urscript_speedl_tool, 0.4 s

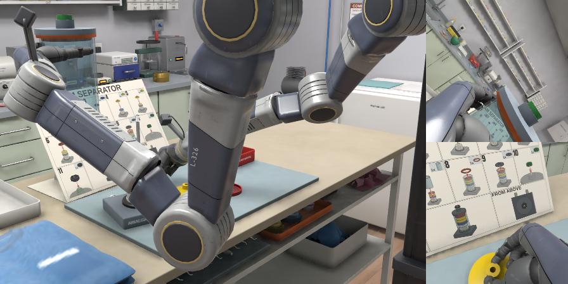R -179 474 1282, -63 77 -12, -19 0 98, 8, tips 15 29 124, 16 60 125, 7 43 72, -10 40 63, -21 39 57. L -283 90 930, 38 -12 92, 92 0 -39, 94, tips 15 7 124, 20 -101 126, 4 -102 126, -13 -102 122, -28 -103 103. Base. Camera 515, 0 28 96, 100 0 0

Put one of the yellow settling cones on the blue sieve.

speedl(in_tool([0.124, -0.017, -0.145, 0.07, 0.00, -0.08]), a=5) # right
rq_move(255) # right
set_thumb([0.000, 0.005, -0.001]) # right
set_index([-0.001, -0.003, 0.001]) # right
set_middle([0.000, 0.000, -0.010]) # right
set_ring([0.000, 0.000, -0.011]) # right
set_little([0.000, 0.000, -0.009]) # right
speedl(in_tool([0.000, 0.000, 0.000, 0.00, 0.00, 0.00]), a=5) # left
rq_move(44) # left
set_thumb([0.000, 0.000, 0.000]) # left
set_index([0.000, 0.000, 0.000]) # left
set_middle([0.000, 0.000, 0.000]) # left
set_ring([0.000, 0.000, 0.000]) # left
set_little([0.000, 0.000, 0.000]) # left
set_base([0.000, 0.000, 0.000])
